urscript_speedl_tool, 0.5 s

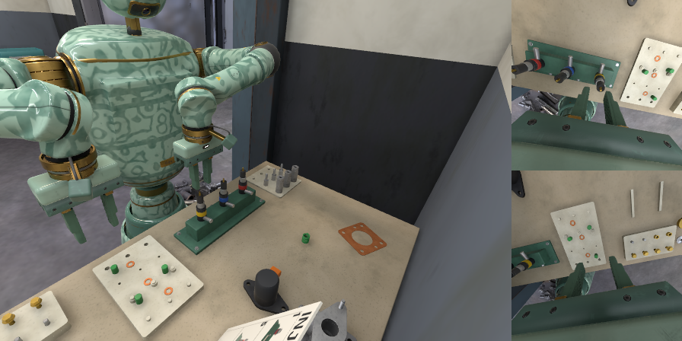R -268 336 328, 0 100 0, -63 0 -78, 45. L -118 364 528, 0 100 0, -63 0 -77, 27. Base. Camera 543, 3 52 85, 100 -6 0

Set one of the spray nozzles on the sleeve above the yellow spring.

speedl(in_tool([0.000, 0.000, 0.000, 0.00, 0.00, 0.00]), a=5) # right
rq_move(151) # right
speedl(in_tool([-0.006, -0.210, -0.032, 0.00, 0.00, 0.00]), a=5) # left
rq_move(193) # left
set_base([0.000, 0.000, 0.000])
